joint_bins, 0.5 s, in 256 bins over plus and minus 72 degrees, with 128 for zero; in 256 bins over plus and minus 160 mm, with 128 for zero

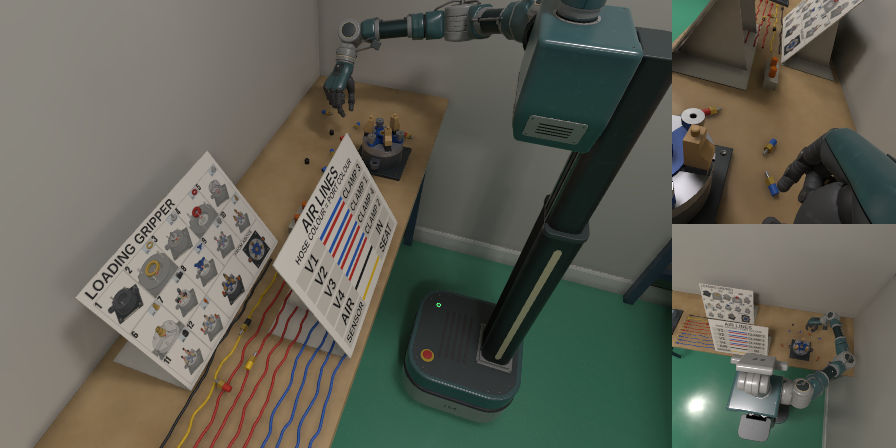R joints 57 47 -63 64 110 -76 -62, 554 -230 128, -26 9 -96, 30 95 1, 14, tips 15 27 124, 15 68 125, 6 44 74, -10 40 66, -21 39 60. Torso joints 813. Base. Camera 189 899 884, 23 -64 -73, -94 -33 0

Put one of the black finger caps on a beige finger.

123 119 131 107 117 158 117 41 128 128 128 128 128 128 128 128 128 128 128 128 128 128 128 128 128 128 128
